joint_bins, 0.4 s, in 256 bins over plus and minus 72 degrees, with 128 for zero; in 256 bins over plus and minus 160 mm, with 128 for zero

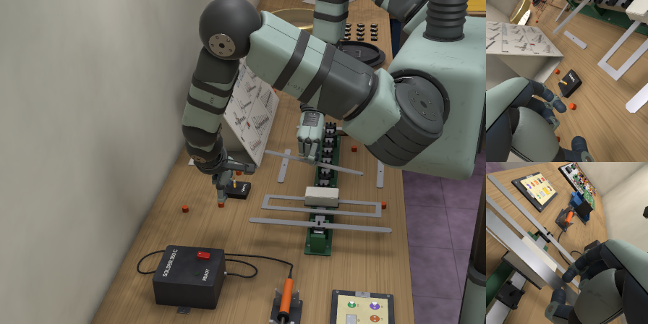R joints 127 8 -2 130 -42 -9 -103, 311 -72 917, -4 16 -99, -14 98 16, 6, tips 15 25 90, 15 50 92, 5 38 53, -8 36 47. L joints 129 17 7 114 -21 -9 -80, 439 113 920, 0 0 -100, -27 96 0, 22, tips 14 -15 90, 13 -63 92, 6 -36 62, -9 -34 56. Torso joints 766. Base. Camera -86 1064 1638, 39 -77 -51, -90 -43 -5

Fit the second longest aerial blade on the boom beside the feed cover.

115 127 128 124 128 128 115 0 128 128 128 128 128 128 128 128 128 128 128 128 128 128 128 128 128 128 128 69 128 128 128 128 128 128 128 128 128 128 128 128 128 128 128 128
